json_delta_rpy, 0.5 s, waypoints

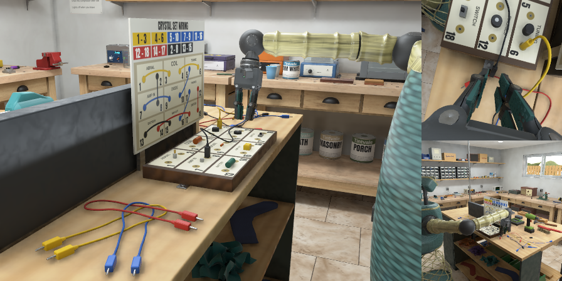R 735 -418 941, -7 25 -97, 97 23 -1, 24. Base. Camera 51 684 1219, 57 -77 -27, -80 -60 2

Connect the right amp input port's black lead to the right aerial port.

{"arm": {"position": {"x": -5.1, "y": 23.4, "z": -6.8}, "rotation": {"roll": 13.7, "pitch": 3.0, "yaw": -2.4}, "grip": 0.16}, "base": {"forward": 0.6, "left": 0.0, "turn_left": 0.0}}
